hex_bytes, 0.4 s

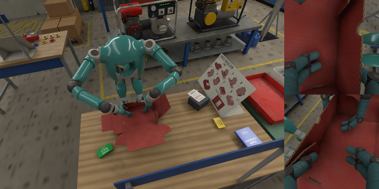R -178 959 719, 53 75 41, 61 0 -79, 59, tips 0 -38 145, 12 38 146, -12 38 146. L -69 982 778, -39 89 25, -23 -36 90, 47, tips 0 33 146, 12 -33 147, -12 -29 144. Base. Camera 1812, -6 73 68, 100 8 0

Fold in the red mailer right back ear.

53F80151F5AF8C3A4786E8008008008008008008008008008008008008008008008AB80080F7F4800800800800800800800800800
